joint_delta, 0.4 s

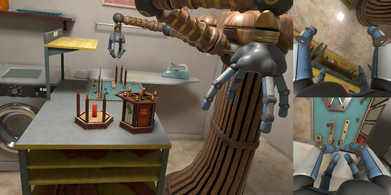R joints 69 95 -84 88 96 -96 41, 680 -546 252, -1 1 -100, 93 -38 -1, 28, tips 0 -24 178, 23 0 179, 0 24 178, -23 0 178. L joints 10 110 75 126 -115 -90 -49, 202 654 341, 0 0 -100, 0 -100 0, 195, tips 0 110 179, 110 0 179, 0 -110 179, -110 0 179. Torso joints 328. Base. Camera 511 1218 544, -6 -94 -33, -99 2 10

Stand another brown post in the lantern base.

R519473478465468523480499t500501500i500500500m500500500r500500500 L500500499499500500501500 T499 B500500500
